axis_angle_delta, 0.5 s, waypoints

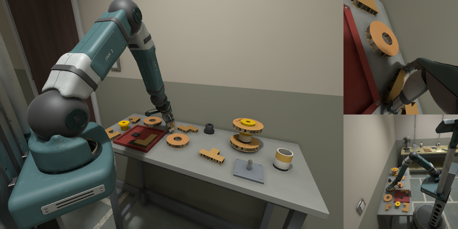R 521 322 18, 26 -16 -95, 54 84 1, 96, tips 15 -15 122, 21 106 124, 4 105 125. Base. Camera 113 -414 439, 45 81 -38, 87 -49 -1

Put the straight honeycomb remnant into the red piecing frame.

position: 0.5 0.7 0.0; rotation: 0.38 0.50 -0.78 10.1; gripper: 8.7; thumb: 0.1 0.5 0.0; index: 0.0 -0.7 0.3; middle: 0.0 -0.5 0.0
base: 0.0 0.0 0.0
